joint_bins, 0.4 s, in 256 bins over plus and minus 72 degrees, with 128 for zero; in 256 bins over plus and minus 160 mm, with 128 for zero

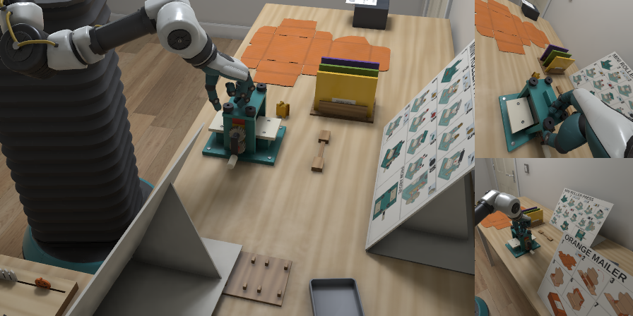R joints 15 41 97 55 -76 -20, 493 -400 140, -1 0 -100, 90 43 -1, 33, tips 16 24 124, 23 72 125, 6 72 125, -10 40 62, -21 40 56. Torso joints 428. Base. Camera 521 -1348 720, -1 79 -61, 100 0 -1

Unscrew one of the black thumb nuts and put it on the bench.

126 102 137 54 115 202 81 128 128 128 128 128 128 128 128 128 128 128 129 128 128 130 128 128 128 128
